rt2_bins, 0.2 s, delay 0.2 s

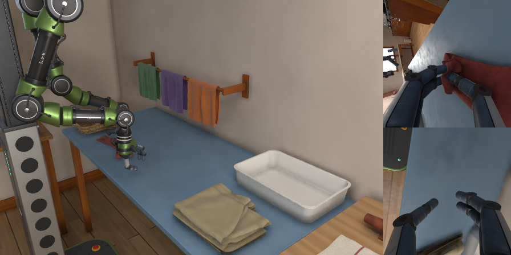R 283 -243 122, 48 20 -85, 78 34 52, 34, tips 0 -26 146, 12 25 146, -12 25 146. L 355 86 28, -40 -68 -61, 31 53 -79, 0, tips 0 6 141, 12 -7 145, -12 -6 144. Base. Camera -290 -1441 811, 54 75 -38, 80 -59 -3

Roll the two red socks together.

0 128 128 128 128 128 128 186 128 128 128 128 128 128 128 128 128 131 133 131 128 128 128 204 128 136 130 128 121 129 128 121 129 128 128 128
